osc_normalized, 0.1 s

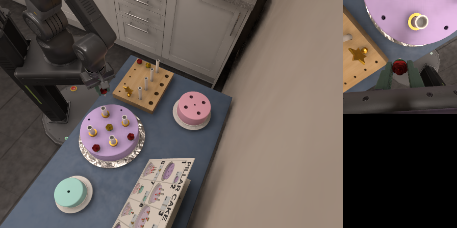R 272 -259 151, 1 1 -100, -86 -50 -1, 26. Base. Camera 427 -753 869, 14 46 -88, 99 -9 11

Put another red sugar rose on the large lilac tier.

[-0.073, -0.121, 0.010, 0.000, 0.000, 0.000, 0.63, 0.000, 0.000, 0.000]
